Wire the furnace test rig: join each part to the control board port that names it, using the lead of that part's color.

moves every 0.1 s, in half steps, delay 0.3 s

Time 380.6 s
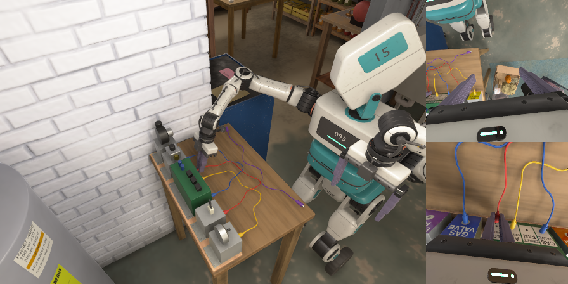C545 R474739444478597487550500413013e526667518 L594667355500600500557500418128e660632342

R490500494
R488498494498500502500
R484498492
R478496488498500504500
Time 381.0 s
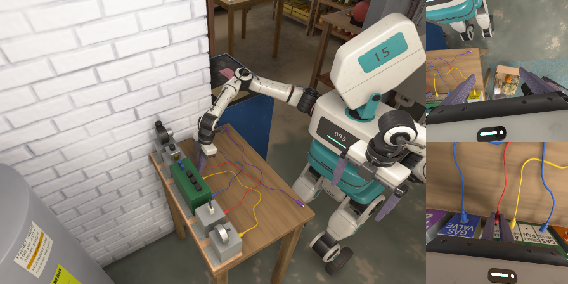C545 R473739443478597487550500413013e525667516 L594667355500600500557500418128e660632342

R472496486
R470496486496502508500
R466496484
hold
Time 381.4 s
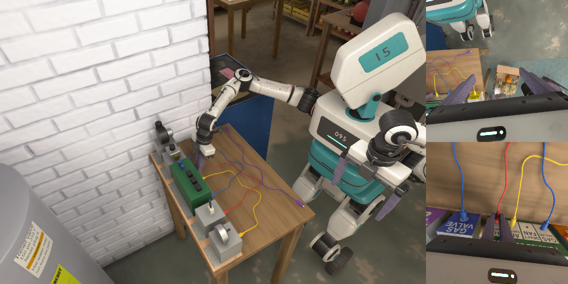C545 R472739442479597487550500413013e525667514 L594667355500600500557500418128e660632342

hold
hold
R488498496496500506500
R500500502498500504500
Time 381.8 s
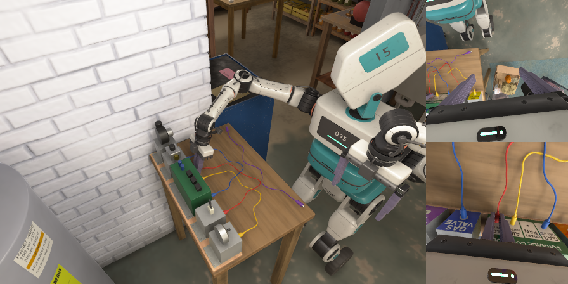C545 R471739441479597488550500413013e524667513 L594667355500600500557500418128e660632342

R502500502
hold
hold
R502500500502500498516
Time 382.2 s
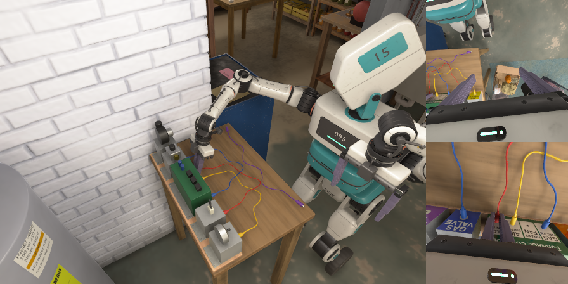C545 R471739441478597487550500413013e524667514 L594667355500600500557500418128e660632342

hold
R502500502500500500500
hold
hold
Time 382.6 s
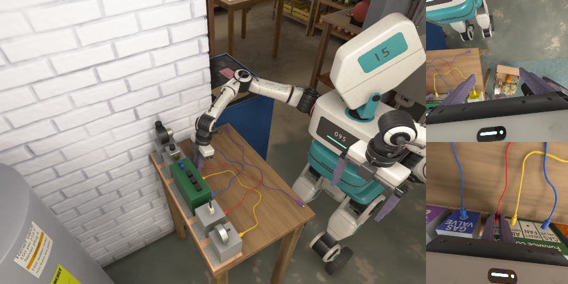C545 R471739441478597487550500413013e524667514 L594667355500600500557500418128e660632342

hold
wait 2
R500484500
R500470500500502500500
R504464506500506500500
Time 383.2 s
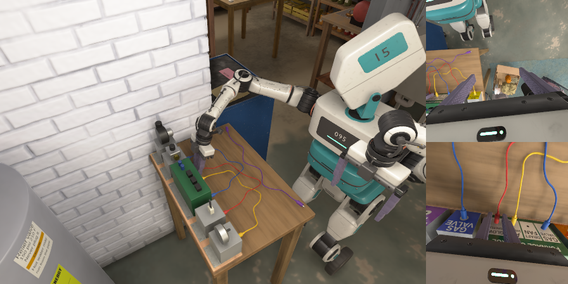C545 R471739442478597487550500413029e524667515 L594667355500600500557500418128e660632342

R510470514500510500500
R516480526500518500500e510484522
R524494540500528500500
R532500556500540500500
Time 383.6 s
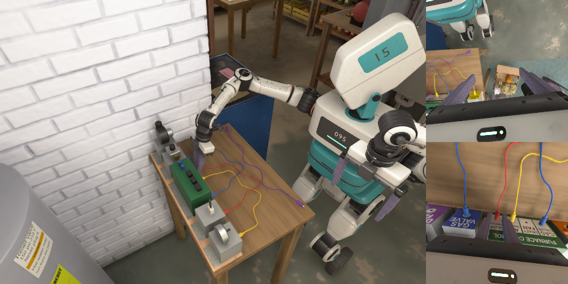C545 R471734442478597488549500413029e525666515 L594667355500600500557500418128e660632342

R538502570500550498500
R540500582500556498500
R544500590502562500500
R544500594502564500500e528510558
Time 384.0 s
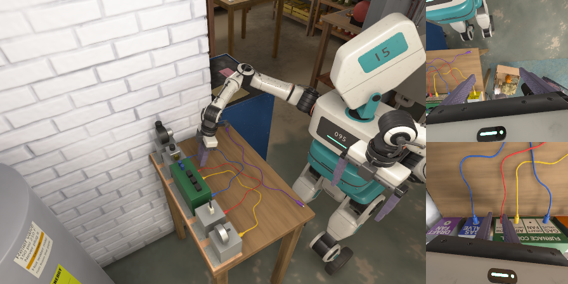C545 R477731451475597493529500404029e528664523 L594667355500600500557500418128e660632342

R542500596500564498500e530514556
R540500596500564498500e530522554
R538502596502566498500
R538502596502566498500
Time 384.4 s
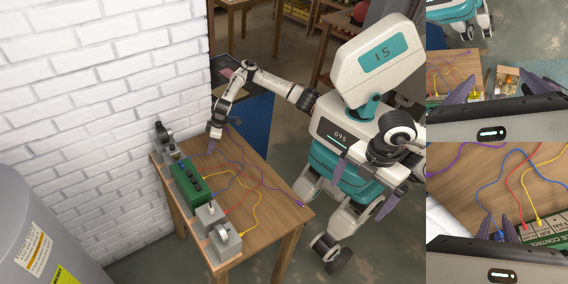C545 R486731470474596504484500401029e533666536 L594667355500600500557500418128e660632342

R538500596502564500500
R538500598502564500500
R536500596500564498500
R534502590500560498500
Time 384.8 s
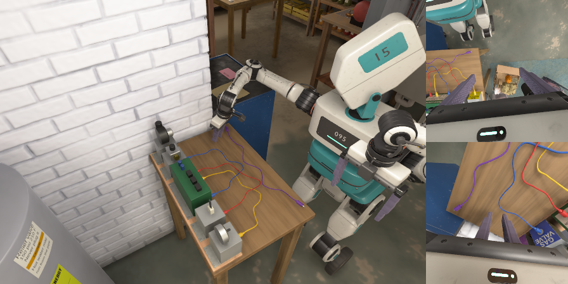C545 R495731490479597515439500421029e540673548 L594667355500600500557500418128e660632342

R530508582502554498500
R524520566502544500500
R520530550502534500500
R514530534502522500500
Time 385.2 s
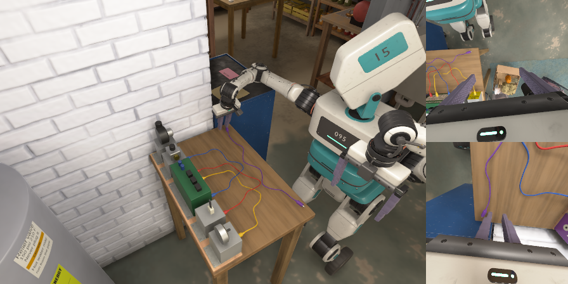C545 R503731511489597522410499457029e550683558 L594667355500600500557500418128e660632342

R510526520502514498500
R504514510
hold
R500500500
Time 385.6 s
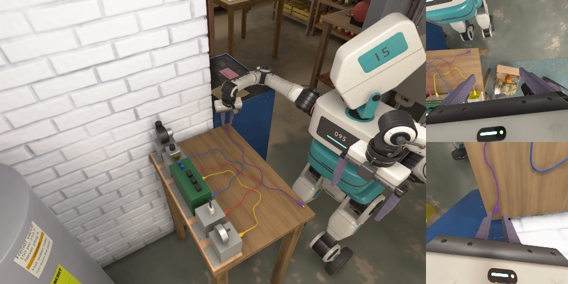C545 R507737523495597525402500482029e556690562 L594667355500600500557500418128e660632342

hold
R500504498
R500516498
R498528500500502502500
R500534500
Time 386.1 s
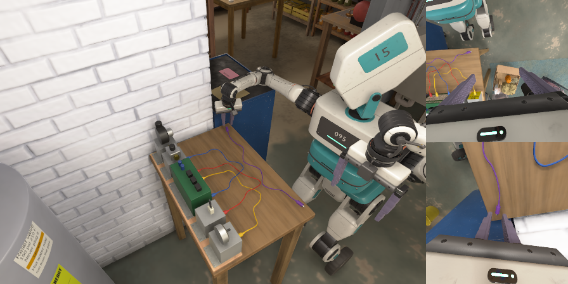C545 R508739524497597526401500485029e557690563 L594667355500600500557500418128e660632342

R500532500500502500500
R500526500
R500522500
R500516500
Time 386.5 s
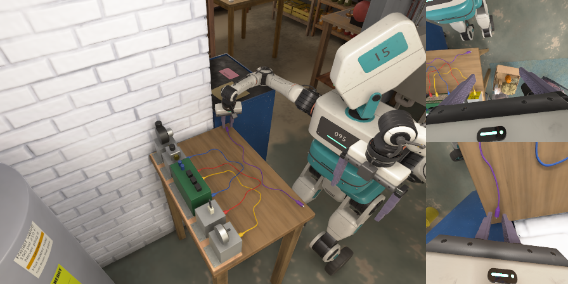C545 R508744524496596526401500486029e558691563 L594667355500600500557500418128e660632342

R500508500
hold
hold
R500500500498500500471
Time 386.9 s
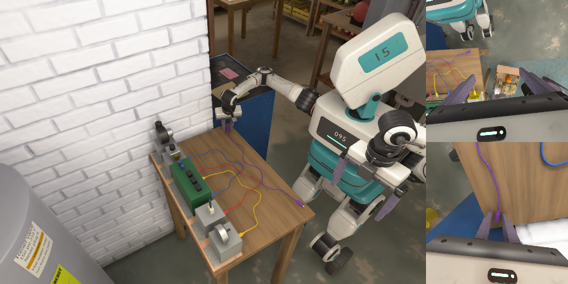C545 R508749524497596526401500487029e558691563 L594667355500600500557500418128e660632342

hold
hold
hold
hold
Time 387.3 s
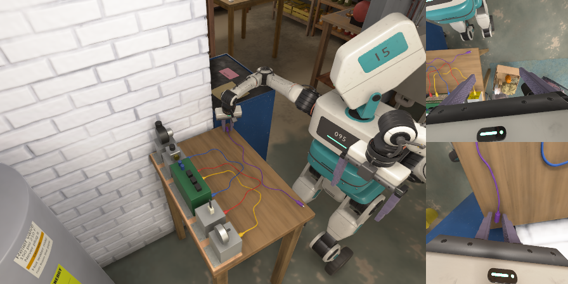C545 R508749524497597525401500487027e558691563 L594667355500600500557500418128e660632342

hold
R500486500
R498472498
R496458496502496500500
R492452494502490498500
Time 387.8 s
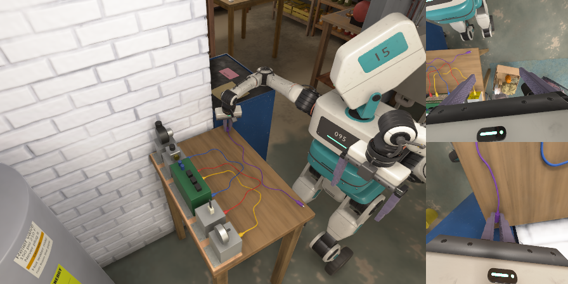C545 R508749524497597525401500487013e559691564 L594667355500600500557500418128e660632342

R484458488500480498500
R474472484500472496500
R464486478502462496500
R454496472502452496500
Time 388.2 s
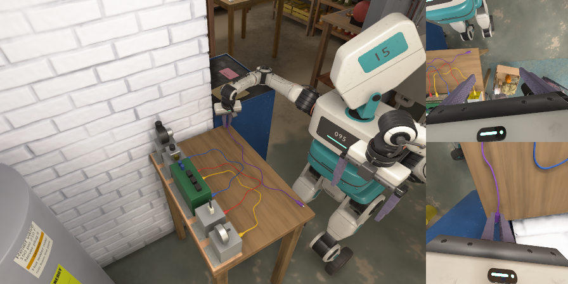C545 R506740523496597525402500481013e557690562 L594667355500600500557500418128e660632342

R448500468504444496500
R442500466504440496500
R440500464504440496500
R438500464504438496500
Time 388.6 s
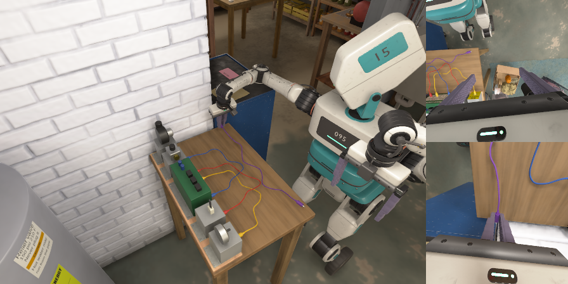C545 R498737517491597525413504451013e551685559 L594667355500600500557500418128e660632342

R438500464504438498500
R438500464504438498500
R438498464506438498500
R438498464506438500500
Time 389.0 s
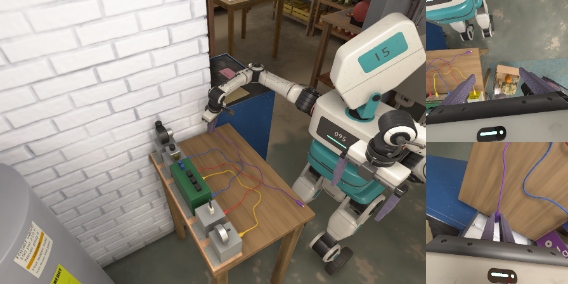C545 R484737509484596522444509418013e544680553 L594667355500600500557500418128e660632342

R438500464506436500500
R438500464506438500500
R438498464506440502500e480486470
R440500466506444504500e482484470
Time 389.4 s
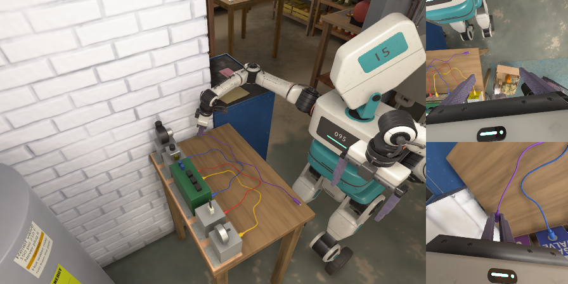C545 R472737503477596518481513403013e538676546 L594667355500600500557500418128e660632342

R444500470504452504500
R452500474504460502500
R462504478504470502500
R470506482502480502500
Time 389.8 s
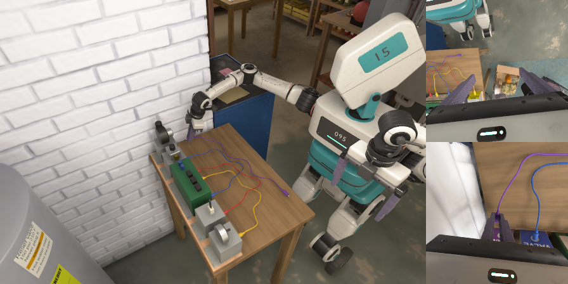C545 R459737495471595510526518405013e534673539 L594667355500600500557500418128e660632342

R480506488500490502500
R488504494
R494502496500498500500
hold
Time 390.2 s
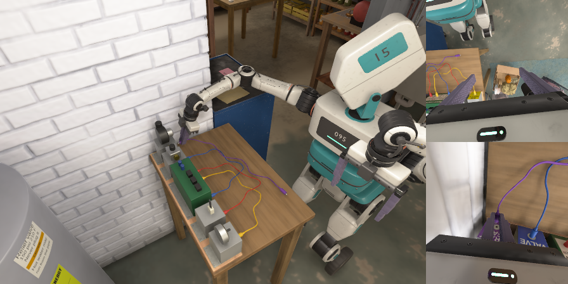C545 R449738490468595505548521415013e530673533 L594667355500600500557500418128e660632342

hold
hold
hold
R498500496
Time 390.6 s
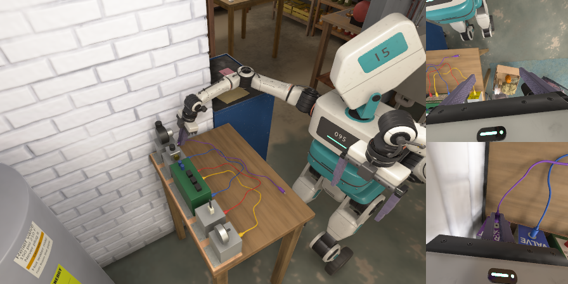C545 R448738489468595504549521415013e530673532 L594667355500600500557500418128e660632342

R496500492
R494502492
R492500494
R488498492500500502500
R484498490
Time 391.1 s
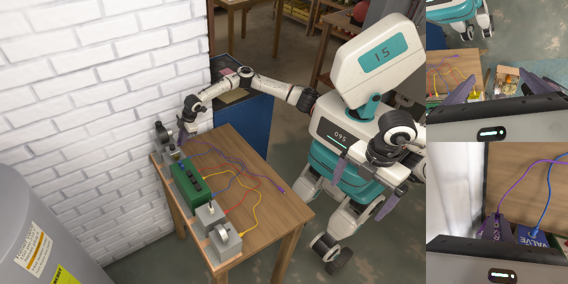C545 R448738488468595504549521415013e529673531 L594667355500600500557500418128e660632342

R480498488498500504500
R474496486
R472494488496498506500
R472494486496498508500
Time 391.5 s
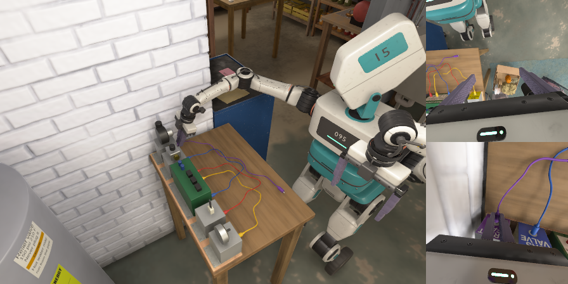C545 R446738487468595505549521415013e528673528 L594667355500600500557500418128e660632342

R476494490
hold
hold
R490496496498500506500
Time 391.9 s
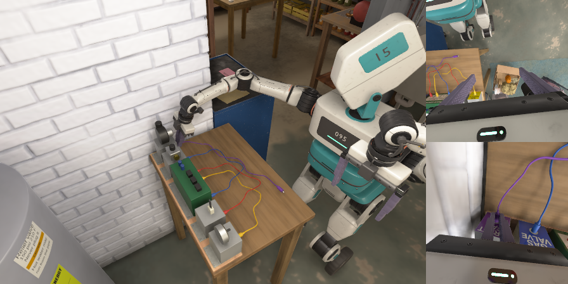C545 R445738486469595504549520415013e527673526 L594667355500600500557500418128e660632342

R500500502500500504500
R502500502
R502500502
R502500502500500500500
hold
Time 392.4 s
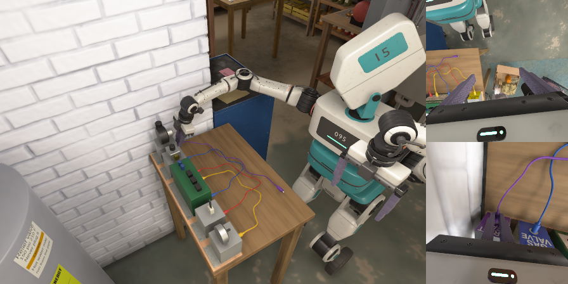C545 R445738486468595505549520415013e527673527 L594667355500600500557500418128e660632342

R502500502500500498516
hold
hold
hold
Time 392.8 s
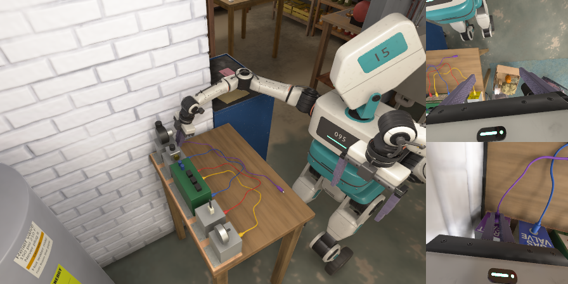C545 R445739486467594504549521415013e528673528 L594668355500600500557500418128e660632342

hold
hold
hold
hold
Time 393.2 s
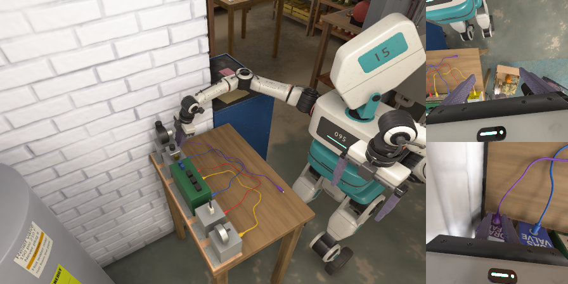C545 R445738486468595504549520415029e528673528 L594667355500600500557500418128e660632342

R500484498
R502468498e502484498
R508464498500498500500e504480502
R516470496500494500500
R530482490500488500500
R546494482498482498500
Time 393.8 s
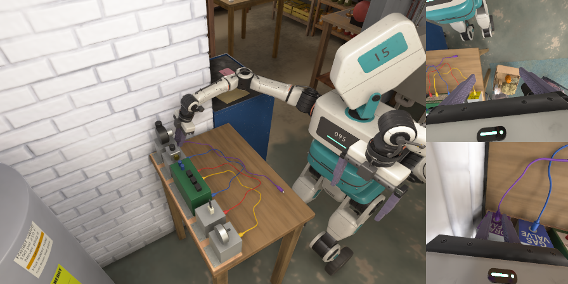C545 R445735486468595504549520415029e528671527 L594667355500600500557500418128e660632342

R564500476498476498500
R578500468498470498500
R594500458496462496500
R606500449496458494500
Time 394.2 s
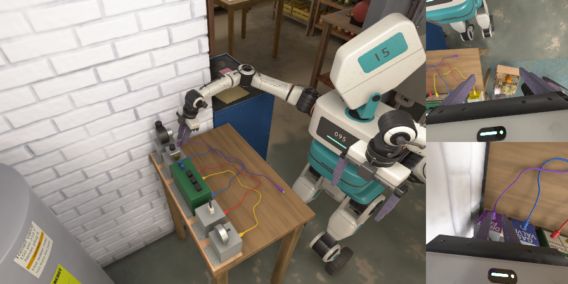C545 R452731484468595501556520420029e530670532 L594667355500600500557500418128e660632342

R612502445496456494500
R614502441496454494500e516504522
R616502437496452492500e510496512
R616500435498452492500
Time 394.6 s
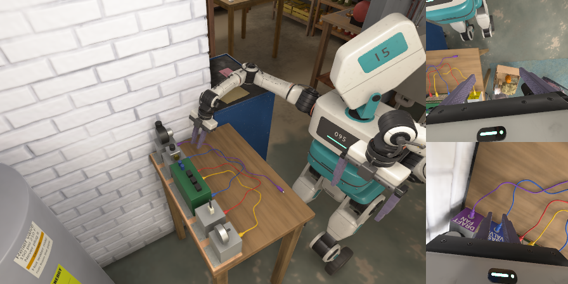C545 R472731475471595491576517437029e536673542 L594667355500600500557500418128e660632342

R614500435498452492500
R614502433498452492500
R614502431500452492500
R614500431500452492500
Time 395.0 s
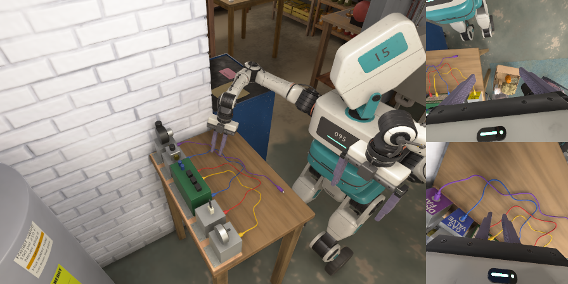C545 R493731464478596481592514463029e538674545 L594667355500600500557500418128e660632342

R614500431500452490500e474474452
R612500433500454492500e474468442
R610500433500454492500e472468430
R606502438500456492500e474472422
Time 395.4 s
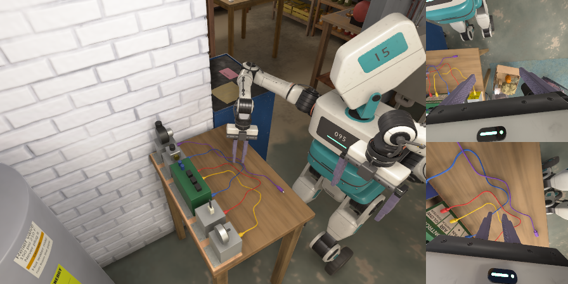C545 R521731447492596475600509502029e534671539 L594667355500600500557500418128e660632342

R594504444500460494500
R582508452500466494500
R566518462500474496500
R550530472500480496500
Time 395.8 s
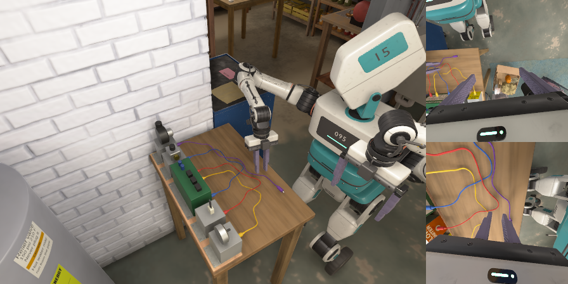C545 R542731435504597475595504532029e528664524 L594667355500600500557500418128e660631342

R534532482500486498500
R518526488500492498500
R508514494
hold
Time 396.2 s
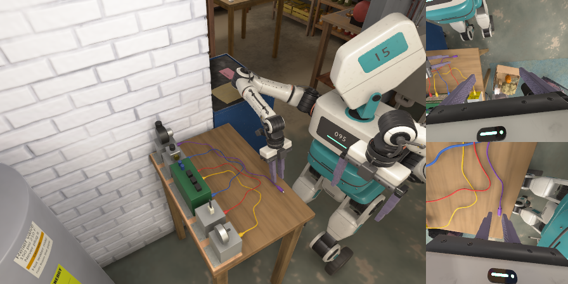C545 R559734425513597478584501553029e525663509 L594667355500600500557500418128e660632342

R500500500
hold
R500502500
R500514502500498500500e500500500
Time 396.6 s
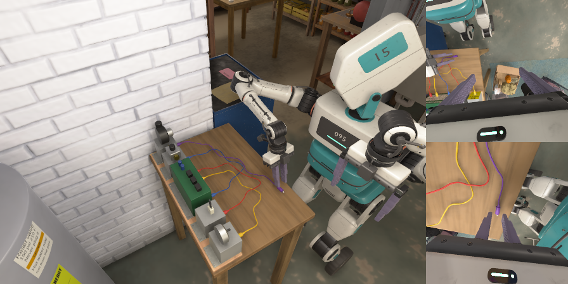C545 R563739423515597479581500558029e524664506 L594667355500600500557500418128e660632342

R500528502500496500500e498506498
R500532500e496512496
R502532502500498500500e496514494
R502528502
R500522500
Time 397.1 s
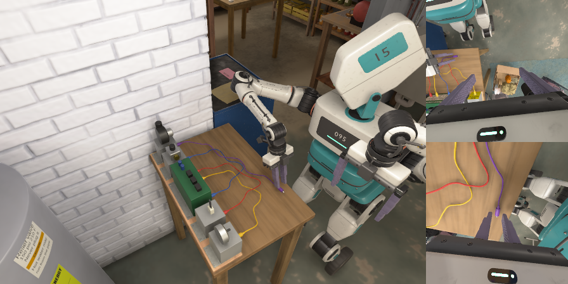C545 R563742423515597479581500559029e523665506 L594667355500600500557500418128e660632342

R500516500
R498510500
R500504500
hold
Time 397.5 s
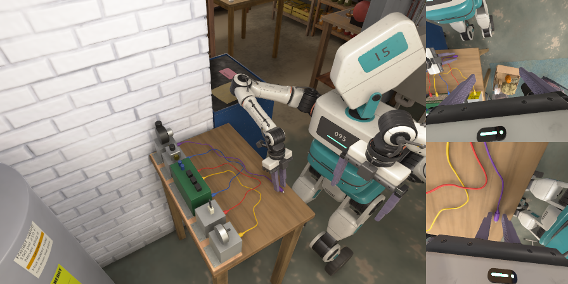C545 R563748424516597479580500560029e523668505 L594667355500600500557500418128e660631342

hold
R500500500500500500471
hold
hold
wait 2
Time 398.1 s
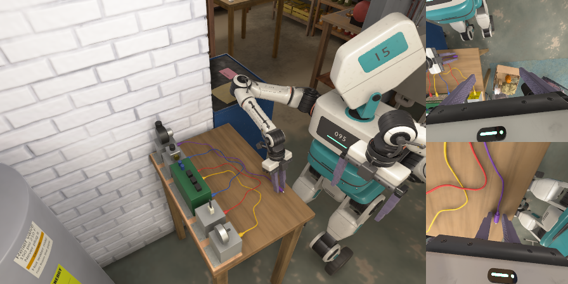C545 R563749423516597479580500560029e522668505 L594667355500600500557500418128e660632342

hold
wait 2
R500486500
R498470500
R490454500500506500500
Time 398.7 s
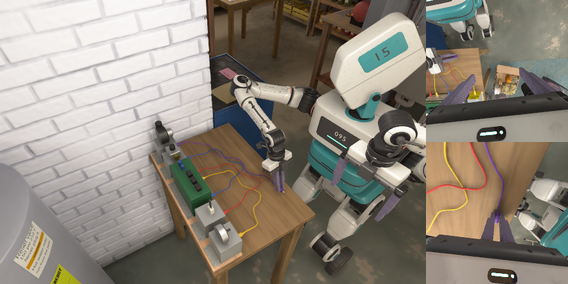C545 R563749423516597479580500560013e522668505 L594667355500600500557500418128e660632342

R480444500500514500500
R466440500500524500500e512470526
R450444502500536500500
R432462502500548500500
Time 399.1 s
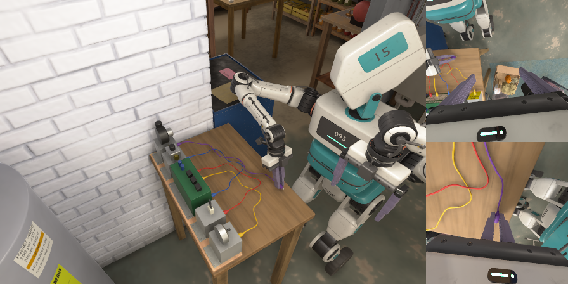C545 R561742423515597478582500557013e523666506 L594667355500600500557500418128e660632342

R418482504502556500500
R410494506502562500500
R406498506500564502500
R404500504500564502500e504496514
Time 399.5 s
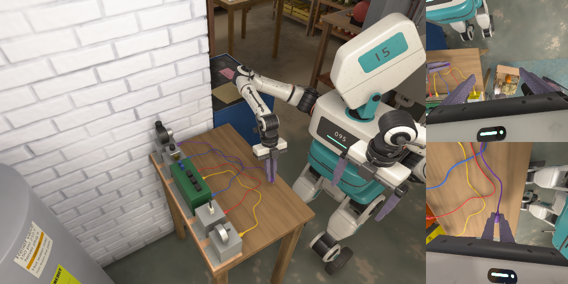C545 R549732424508596475595500530013e526661513 L594667355500600500557500418128e660632342

R404500504500564502500e504492504
R404500504500564502500e502492496
R404500502500564502500e498494488
R404500500500564500500e496494478
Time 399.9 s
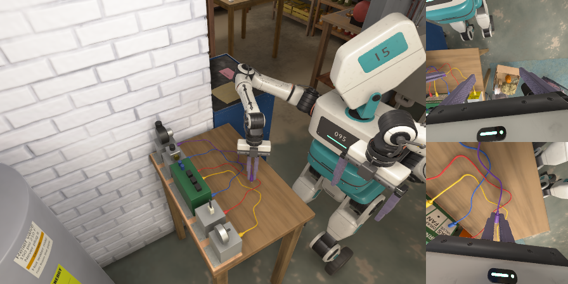C545 R531731425497597474599500488013e527662517 L594667355500600500557500418128e660632342

R404500498500564500500e496492470
R410502496500556502500
R418506492500548502500
R430520490500536502500
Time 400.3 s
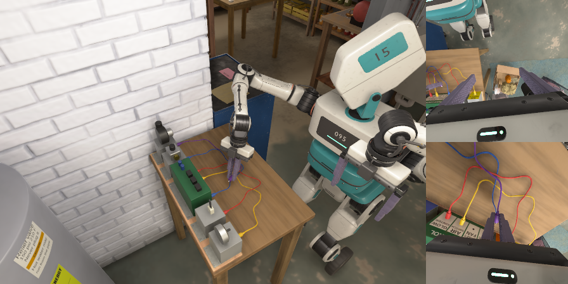C545 R510731426486597479582500442013e526660515 L594667355500600500557500418128e660632342

R446532488500524502500
R464532490500514502500
R480524492
R492514494
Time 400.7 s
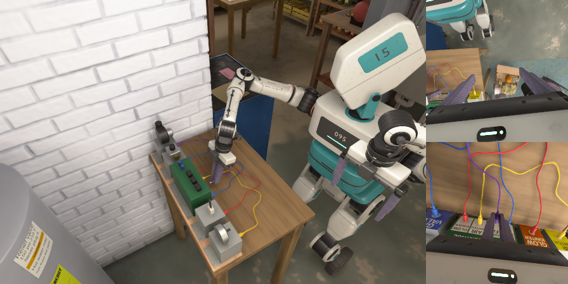C545 R490734424479597487554500416013e525661506 L594667355500600500557500418128e660632342

hold
hold
hold
hold
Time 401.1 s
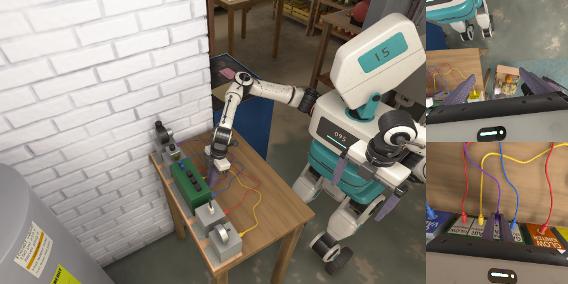C545 R486739423477597487550500413013e524663502 L594667355500600500557500418128e660632342

R498500496
R496500492
R494500492
R492500494
R488498494498500500500
R484498492498500502500
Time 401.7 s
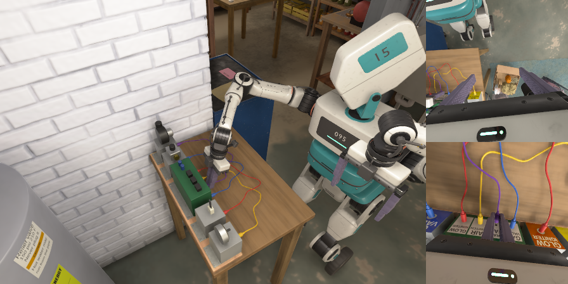C545 R486739422477597487550500413013e523663501 L594667355500600500557500418128e660632342

R480496488498500504500e502492488
R474496486e502494488
R472496486496502506500
R472494486
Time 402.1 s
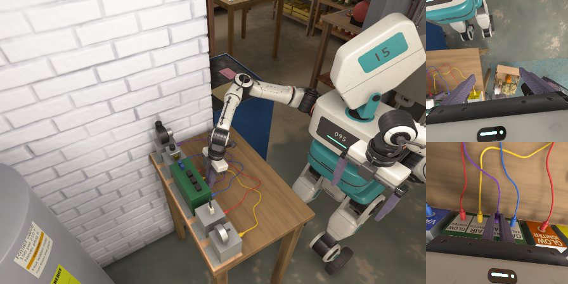C545 R484739421478597487550500413013e523664500 L594667355500600500557500418128e660632342

R474494488494500508500
hold
hold
hold
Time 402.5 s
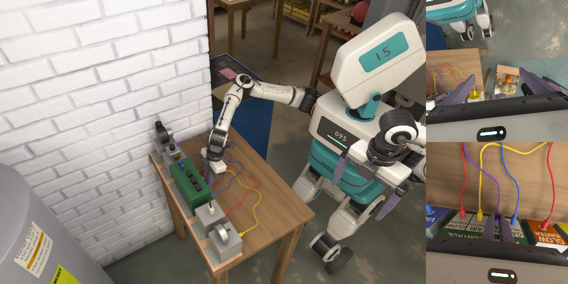C545 R483739420479597488550500413013e523664497 L594667355500600500557500418128e660632342

R488498494498500504500
R500500500498500502500
R502500502
hold
